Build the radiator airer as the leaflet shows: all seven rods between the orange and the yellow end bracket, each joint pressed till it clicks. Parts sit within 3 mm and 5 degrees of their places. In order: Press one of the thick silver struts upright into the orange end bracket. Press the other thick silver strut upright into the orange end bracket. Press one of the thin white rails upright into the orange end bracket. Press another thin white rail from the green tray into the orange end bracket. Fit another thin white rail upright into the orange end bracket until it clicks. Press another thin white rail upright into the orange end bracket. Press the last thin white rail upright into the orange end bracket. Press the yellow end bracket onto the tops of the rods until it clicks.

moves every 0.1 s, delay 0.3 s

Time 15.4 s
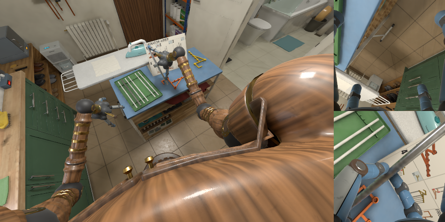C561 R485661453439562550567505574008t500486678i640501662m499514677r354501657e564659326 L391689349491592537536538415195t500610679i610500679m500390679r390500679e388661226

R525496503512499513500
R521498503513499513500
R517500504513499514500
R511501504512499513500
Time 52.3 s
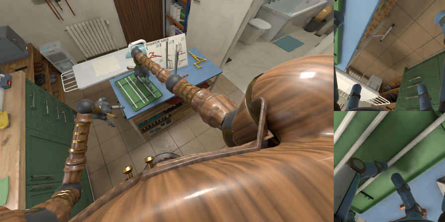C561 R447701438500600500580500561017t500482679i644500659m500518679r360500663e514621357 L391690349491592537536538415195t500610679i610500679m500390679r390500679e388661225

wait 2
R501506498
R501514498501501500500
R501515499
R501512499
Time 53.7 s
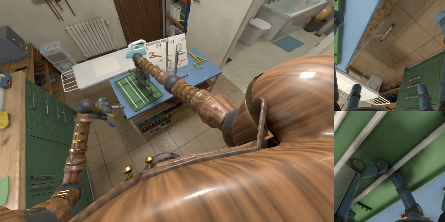C561 R447709438500600501580499560016t500482679i644500659m500518679r360500663e512621356 L391690349491592537536538415195t500610679i610500679m500390679r390500679e388661225

Rt500504500m500495500
Rt500499500m500495500
Rt500504497i502500498m500493496r495500495
Rt500515491i499500501m500479486r498500498
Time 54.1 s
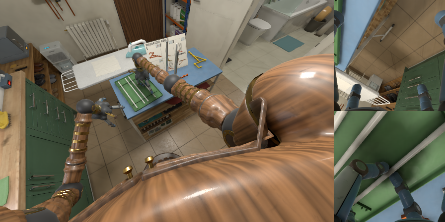C561 R447709438500600501580499560007t500486679i643500660m500513679r360500663e511620356 L391690349491592537536538415195t500610679i610500679m500390679r390500679e388661226

Rt500525483i496500504m500468474r501500501
Rt500526482i493500506m500466472r505500504
Ri491500507m500466472r507500505
Ri492500506r509500507
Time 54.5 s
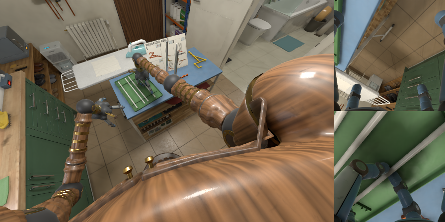C561 R447709438500600500580500560002t500488677i642500661m500510677r360500663e511620356 L391690349491592537536538415195t500610679i610500679m500390679r390500679e388661225

Ri492500506r508500506
hold
Rr510500507
hold
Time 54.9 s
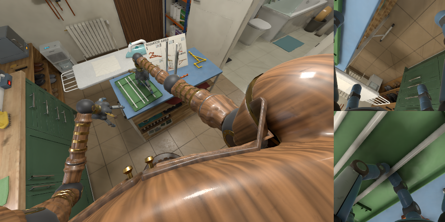C561 R447709438500600500580500560002t500488677i641500662m500510677r361500664e511620356 L391690349491592537536538415195t500610679i610500679m500390679r390500679e388661225

R502497498t500529479m500461467
R502485498t500531476m500458462
R502473499501499501500t500532475m500457460
R505473498503499504500i492500506
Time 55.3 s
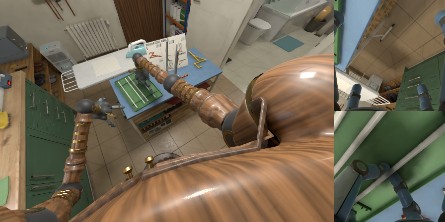C561 R448708437501600500580500560002t500488677i641500662m500510678r364500666e511620356 L392690349491592537536538415195t500610679i610500679m500390679r390500679e389661225

R508480495504500508500e531524495
R510483494505500510500
R514480493505499511500
R518478490506498512500
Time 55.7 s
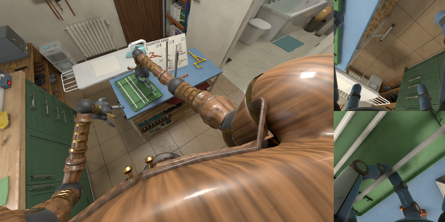C561 R449699437494600504580502560002t500488677i642500661m500510677r364501666e522628355 L392690349491592537536538415195t500610679i610500679m500390679r390500679e389661225

R522475488507499512500
R526473485507499513500
R530470482507498514500
R534469479508498515500
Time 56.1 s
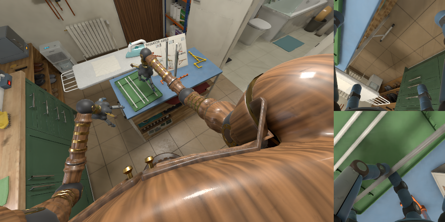C561 R455689433477596514578509562002t500488677i642500661m500510677r364501666e538644345 L391690349491592537536538415195t500610679i610500679m500390679r390500679e388661225

R537469477509498515500e528530459
R539471475508498515500e524527456
R540473475508498514500e517525455
R541475475509498514500e512522453
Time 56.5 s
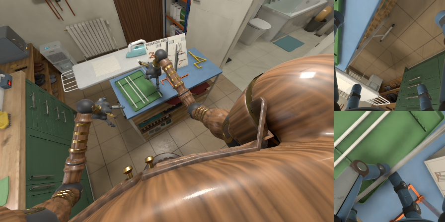C561 R469675425456586526573518566002t500488677i642500661m500510677r364501666e551659328 L391690349491592537536538415195t500610679i610500679m500390679r390500679e388661225

R542477475509497514500
R544478475508497514500
R545481476509497514500
R546483479510497514500
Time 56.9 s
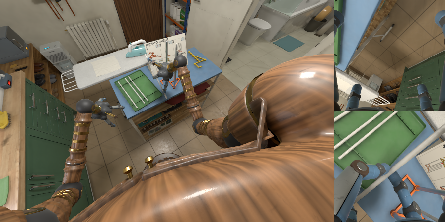C561 R486663415438570535566523571002t500488677i642500661m500510677r364501666e557669306 L391690350491592537536538415195t500610679i610500679m500390679r390500679e388661226

R548485481510497514500
R550488487510496514500
R551491493511495514500
R550495505512495514500
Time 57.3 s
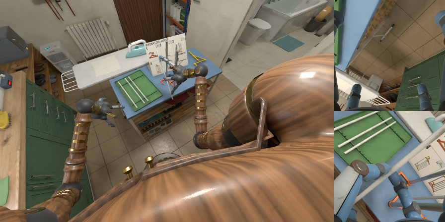C561 R505654406424550542558524577002t500488677i642500661m500510677r364501666e556674288 L391690350491592537536538415195t500610679i610500679m500390679r390500679e388661226

R548498518512496513500
R541500531512496511500
R532502540511496509500
R522503547510497507500
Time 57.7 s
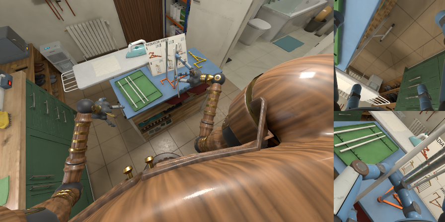C561 R526651408413526543548521585002t500488677i642500661m500510677r364501666e559674286 L391690350491592538536538415195t500610679i610500679m500390679r390500679e388661226

R514504550509498505500
R506504551507498503500e522482543
R500505552507499502500e520480544
R493508550507499501500
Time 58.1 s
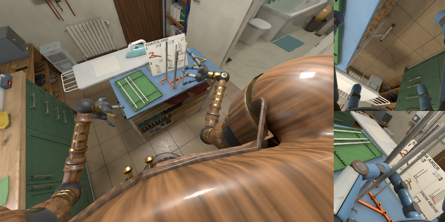C561 R537652428409508540541512591002t500488677i642500661m500510677r364501666e569669303 L391690350490592537536538415195t500610679i610500679m500390679r390500679e387661226

R486510546506500501500
R482510535504500500500
R482510521503500499500
R487506509
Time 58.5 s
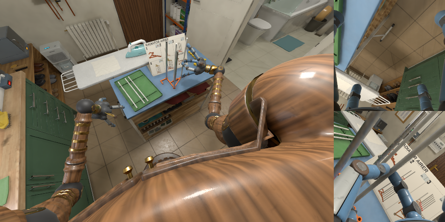C561 R534655450407501537537503593002t500488677i642500661m500510677r364501666e575659322 L391690350490592537536538415195t500610679i610500679m500390679r390500679e387661226

Ri492500506m499457460
hold
R500499498500501499500
hold
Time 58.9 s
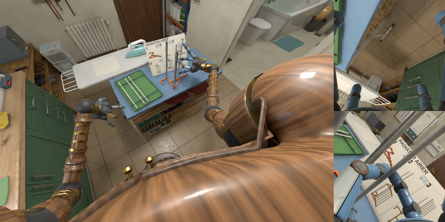C561 R530658456407500537537501593002t500488677i642500661m500510677r364501666e575656327 L391690349490592537536538415195t500610679i610500679m500390679r390500679e388661225

hold
R498501499
R498503499
R498504499
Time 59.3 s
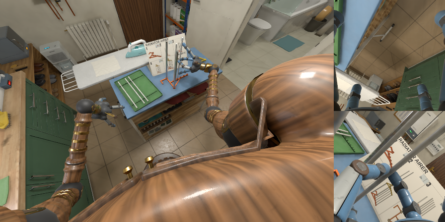C561 R530658456407501538538500593002t500488677i642500661m500510677r364501666e574656327 L391690349490592537536538415195t500610679i610500679m500390679r390500679e387661226

R498503499
R498503499
R499504499500500499500
R500505499
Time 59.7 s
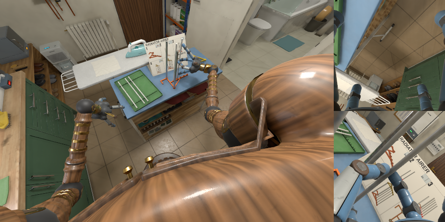C561 R529660456407501538538500593002t500488677i642500661m500510677r364501666e574656327 L391690349490592537536538415195t500610679i610500679m500390679r390500679e387661226

R500504499
R499504498
R499504498
R499505499
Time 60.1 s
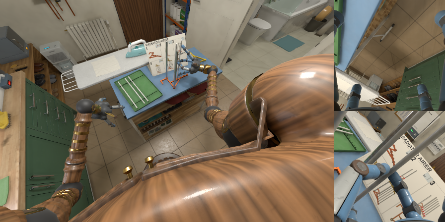C561 R529662457407501538538500593002t500488677i642500661m500510677r364500666e574656327 L391690349490592537536538415195t500610679i610500679m500390679r390500679e387661226

R500504499
R500504498
R500504498
R499505498
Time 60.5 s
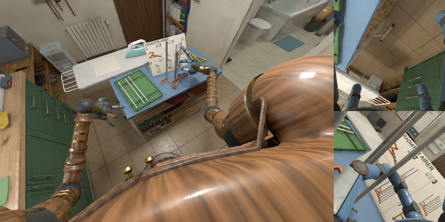C561 R529665457407501538538500593002t500488677i642500661m500510677r364500666e574656328 L391690349490592537536538415195t500610679i610500679m500390679r390500679e387661226

R499507499
R499509499
R500511498t501532475i492499506m497457460
R500512498i492499506m498456459
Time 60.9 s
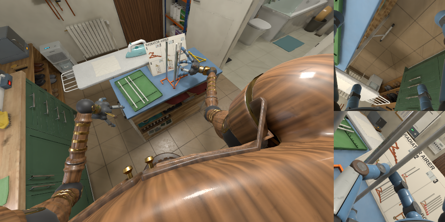C561 R529666457407502538538500593002t500488677i642501661m501510677r365500666e574656329 L391690350490592538536538415195t500610679i610500679m500390679r390500679e388661226

R500499500
R500498499
hold
hold
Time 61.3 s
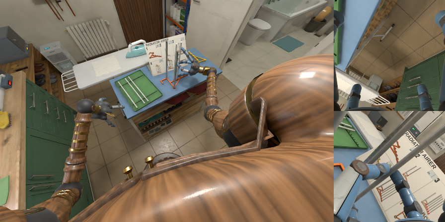C561 R529667458407503538538500593002t500488677i643500660m504510678r368501669e574656329 L391690350491592537536538415195t500610679i610500679m500390679r390500679e388661227

hold
R499499498
hold
hold
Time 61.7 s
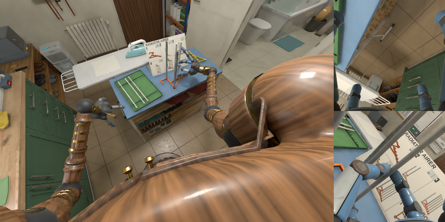C561 R529666457407502538538500593002t500488677i643500660m504510678r368501669e574656328 L391689350490592537536538415195t500610679i610500679m500390679r390500679e387661226

hold
Rt500519488i496500503m498473480r499500499
Rt500502499i499500500m500497499r499500500
Rt500499500i500500501m500501500
R499499498t500499499m500501499
Rt500498499i499500501m500501499r502500501
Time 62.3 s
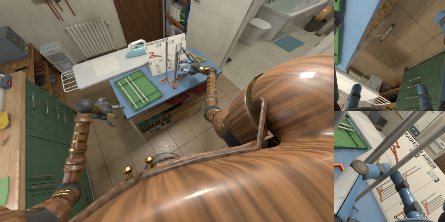C561 R529667457407502538538500593004t500487678i643500660m504511678r367501668e574656328 L391690350490592537536538415195t500610679i610500679m500390679r390500679e387661226

Rt500498499i499500500m500501499r503500502
Rt500497500m500502499
Rt500499500i501500499r501500501
R506498496t500501500m500501500r501500501
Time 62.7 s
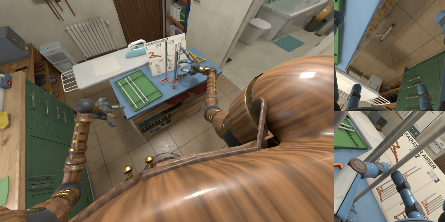C561 R529667457407502538538500593009t500484677i642500661m504514678r367501668e574656328 L391690349490592537536538415195t500610679i610500679m500390679r390500679e387661226

R518498490r503500502
R528496481500499499500t500500501i501500500m498502501r496500497
R529491469500498497500t500498501i502500499m497503501r490499492
R521488458499498494500i502500499m497503501
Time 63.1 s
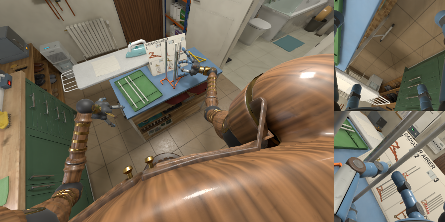C561 R532667455407502538538500593011t500484677i643500660m504515678r369501670e575656327 L391690349491592537536538415195t500610679i610500679m500390679r390500679e388661226

R509488449498499492500t500498501i501500499r491499492
R497490446496499491500m499501500r494500494
R486492446495500491500i502500498m499501500r495500496
R478495449494500490500t500501499i502500498m499498499
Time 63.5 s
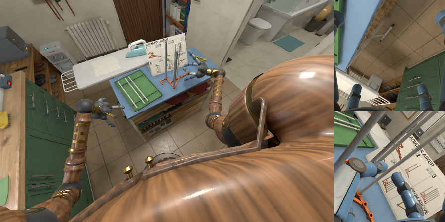C561 R541663435408512537537499593016t500482679i644500659m501518679r358500661e574664313 L391689349490592537536538415195t500610679i610500679m500390679r390500679e387661226

R470498453493501489500t500507496i500500499m499489495r502500502
R462500460492502487500t500502499i502500498m500497499r501500500
R454503467491503486500t500508496i501500499m500489493r502500502
R450505476490504486500t500514492i499500501m500481487r508500506
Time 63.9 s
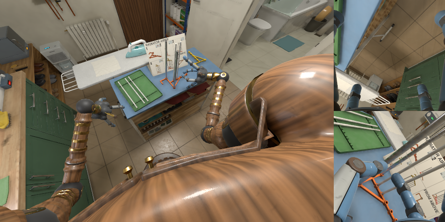C561 R531662415413531537540502592007t500486676i641500662m500513676r356500659e565671295 L391690350491592537536538415195t500610679i610500679m500390679r390500679e387661226

R447507485490504486500t500515491i494500504m500479486r508500506
R446509493490505486500t500509495i491500507m500488492r508500506
R446510500490505486500t500491505i507500493m500512507r492500494
R447511504490505487500t500493503i506500495m500509505r495500496
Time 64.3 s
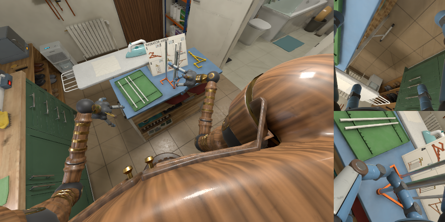C561 R512665406423552536546506589000t500491674i638500664m500505671r362500664e557674287 L391690350491592537536538415195t500610679i610500679m500390679r390500679e388661226

R447511507491506487500t500492504i505500496m500511506r493500494e500492533
R448512510491506487500r497500497
R449513513491506487500i505500496r497500497
R448513514491506487500i505500496m500501501r497500497
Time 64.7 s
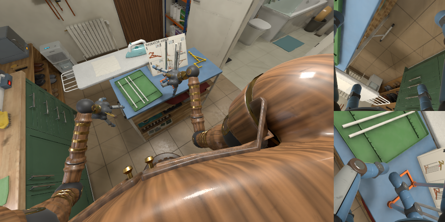C561 R489671408439572532555509583010t500484677i638500664m500514677r360500662e555672297 L391690350490592537536538415195t500610679i610500679m500390679r390500679e388661226

R449514516491506487500t500501500i505500496m500500501r497500497
R450515517491506487500r497500497
R450516517490506487500m500499500r497500497
R453516516490506487500r497500497
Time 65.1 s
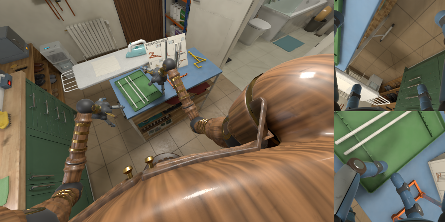C561 R467678414458587525564509576015t500482679i644500660m500517679r360500663e550663320 L391690350490592537536538415195t500610679i610500679m500390679r390500679e388661226

R458516515491505488500r496500497
R463517513492505489500r495500496e458459537
R470517511493505490500r494500495
R477516509494505492500r495500496
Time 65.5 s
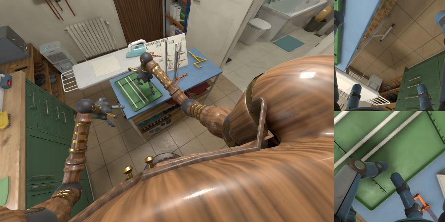C561 R447686421479597514572506569014t500483679i646500658m500517679r362500665e534647341 L391690349490592537536538415195t500610679i610500679m500390679r390500679e388661226

R480517507494504493500r496500496
R485519505494504493500
R491520503495503494500
R497514501497502497500
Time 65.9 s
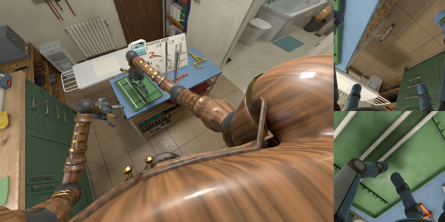C561 R435695425494600505578502563014t500483679i646500658m500517679r356500660e516631351 L391690349491592537536538415195t500610679i610500679m500390679r390500679e388661225

hold
hold
hold
hold
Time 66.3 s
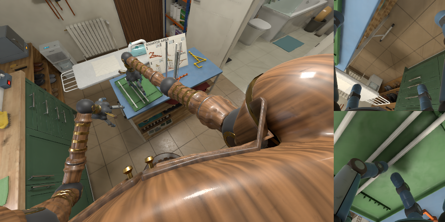C561 R432701426501600500580500560014t500483679i646500658m500517679r354500658e507622353 L392690349491592537536538415195t500610679i610500679m500390679r390500679e389661225

hold
R500507499
R500514499500499500500
R501514499
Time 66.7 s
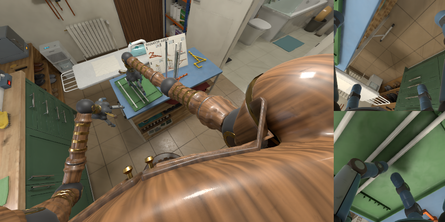C561 R432701426500600500580500560014t500483679i646500658m500517679r354500658e507622353 L391690349491592537536538415195t500610679i610500679m500390679r390500679e388661225

R501511499
R501510499
R502508499
R502504499
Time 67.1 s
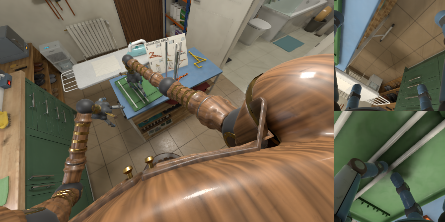C561 R432707426501600500579500561014t500483679i646500658m500517679r354500658e504621352 L392690349491592537536538415195t500610679i610500679m500390679r390500679e388661225

hold
hold
Rt500502500m500498500
Rt500504500m500496500
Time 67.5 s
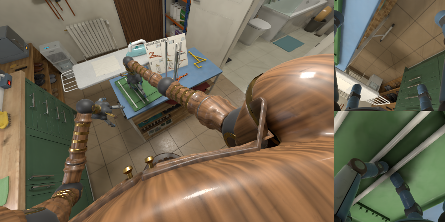C561 R432709427500600500579500561012t500484678i646500658m500516679r354500658e503620352 L391690349491592538536538415195t500610679i610500679m500390679r390500679e388661226

Rm500496500
Rt500504500m500496500
Rt500508495i497500502m500487492r503500502
Rt500518488i493500506m500473481r507500506
Rt500525481i492500506m500464470r508500506
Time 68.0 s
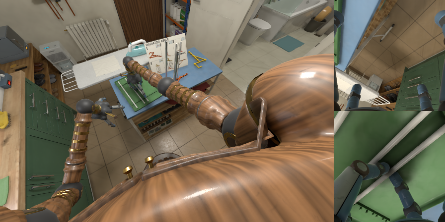C561 R432709427500600500579500561007t500487679i646500658m500513679r354500658e503620352 L391690349491592537536538415195t500610679i610500679m500390679r390500679e388661226

Ri492500506m500465472r508500506
Rt500524483i492500506r508500506
hold
Ri492500506r508500506
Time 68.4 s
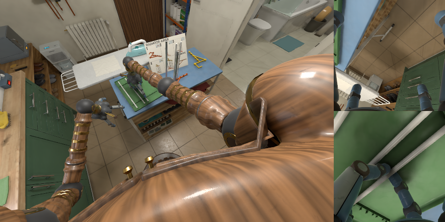C561 R432709426500600500579500561002t500489677i640500662m500511677r360500662e503621352 L391690349491592537536538415195t500610679i610500679m500390679r390500679e388661226

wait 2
R503486499t500529478m500458464
R503472499501500501500t500530476m500457461
R505469498503498503500t500531476
R509475494504497505500e528521498
R511477494505496507500e530523496
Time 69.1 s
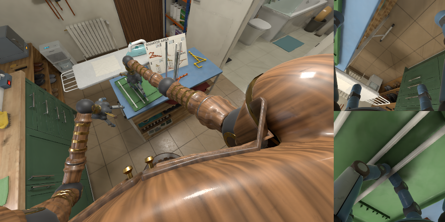C561 R432703427500600501579500561002t500489677i640500662m500511677r360500662e507623352 L392690349491592537536538415195t500610679i610500679m500390679r390500679e389661225

R512477494506496507500e530523493
R517476491507495508500
R522474489507494509500
R528473487507494510500
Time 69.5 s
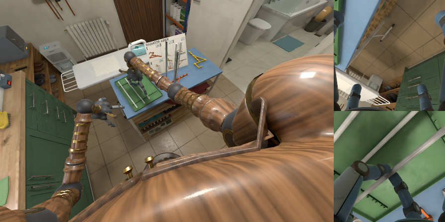C561 R436692424489599510575502566002t500489677i640500662m500511677r360500662e520634349 L391690349491592537536538415195t500610679i610500679m500390679r390500679e388661225

R533471485508494511500
R537470483509494512500
R541471482510493512500
R544473482509493512500
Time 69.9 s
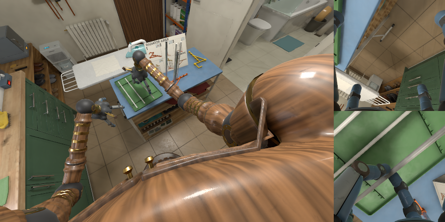C561 R448679419471593521568505573002t500489677i640500662m500511677r360500662e537649339 L391689349491592537536538415195t500610679i610500679m500390679r390500679e388661225

R546474483509494512500
R547475484509494512500
R548477484508494511500
R549479485508494511500
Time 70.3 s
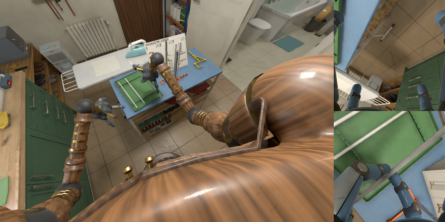C561 R464668413454584530561505579002t500489677i640500662m500511677r360500662e550663321 L391689349491592537536538415195t500610679i610500679m500390679r390500679e388661226

R551480487508494512500
R552482489508494512500
R552483492508495511500
R553485495508495512500
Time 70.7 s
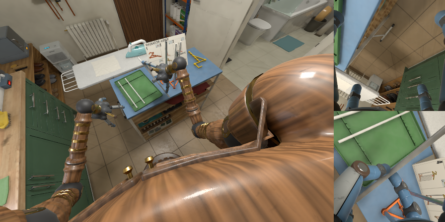C561 R484658407438570535553504585002t500489677i640500662m500511677r360500662e556670303 L391689350491592537536538415195t500610679i610500679m500390679r390500679e388661226

R554487498508494512500
R554489503507494512500
R554491509507495513500
R552494516507495513500e520495509
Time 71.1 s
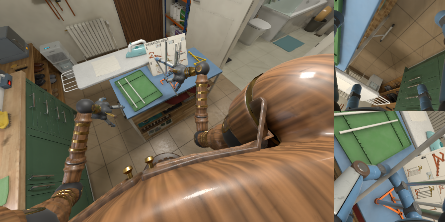C561 R507651405424553538545501589002t500489677i640500662m500511677r360500662e558673293 L391689350491592537536538415195t500610679i610500679m500390679r390500679e388661226

R549497523507495512500e524493517
R544499530507496512500e524490524
R536502537506497511500
R529504543504498510500
